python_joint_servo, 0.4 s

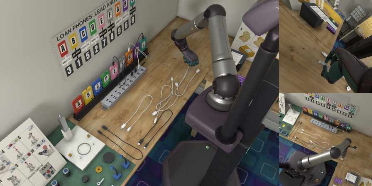R joints 42 63 20 79 138 -77 -18, 416 -297 29, -1 1 -100, -97 -24 1, 2, tips 18 34 106, 19 57 108, 7 45 63, -10 42 56, -22 42 51. Torso joints 685. Base. Camera -175 811 1168, 45 -47 -76, -72 -69 0
arm.servo_j([0.729, 1.107, 0.347, 1.385, 2.401, -1.343, -0.312])
arm.gripper.move(0.002)
arm.move_thumb(0.018, 0.034, 0.106)
arm.move_index(0.019, 0.057, 0.108)
arm.move_middle(0.007, 0.045, 0.063)
arm.move_ring(-0.010, 0.042, 0.056)
arm.move_little(-0.022, 0.042, 0.051)
torso.move(0.685)
base.move(0.000, 0.000, 0.000)

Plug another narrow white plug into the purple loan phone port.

arm.servo_j([0.695, 1.067, 0.411, 1.380, 2.277, -1.460, -0.717])
arm.gripper.move(0.000)
arm.move_thumb(0.019, 0.053, 0.095)
arm.move_index(0.023, 0.039, 0.096)
arm.move_middle(0.007, 0.046, 0.063)
arm.move_ring(-0.010, 0.043, 0.056)
arm.move_little(-0.021, 0.042, 0.051)
